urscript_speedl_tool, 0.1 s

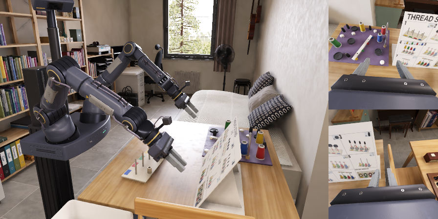R 59 423 687, 72 67 -19, -26 0 -97, 21. L 167 412 1198, 70 69 -18, -26 0 -97, 77. Base. Camera 1465, 0 31 95, 100 0 0

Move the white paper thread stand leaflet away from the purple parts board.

speedl(in_tool([0.019, 0.004, 0.174, 0.03, 0.39, -0.02]), a=5) # right
rq_move(254) # right
speedl(in_tool([0.031, 0.091, 0.215, 0.02, 0.40, 0.03]), a=5) # left
rq_move(152) # left
set_base([0.000, 0.000, 0.00])
